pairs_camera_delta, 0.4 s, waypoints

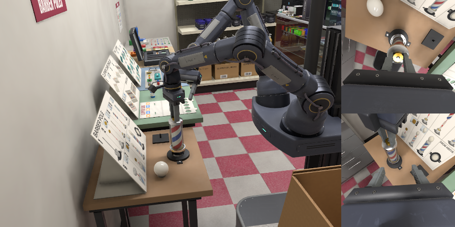R 52 -76 1287, -28 93 -24, -87 -15 47, 69. L 18 13 1191, 8 90 42, -41 -35 84, 25. Base. Camera 1504, -8 -90 -42

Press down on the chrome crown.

R: position x=+0 y=+0 z=+0 | L: position x=+0 y=+1 z=+1 rotation rx=+0.0 ry=+0.0 rz=-0.1 grip=+12 | base forward=+0 left=+0 turn_left=+0.0
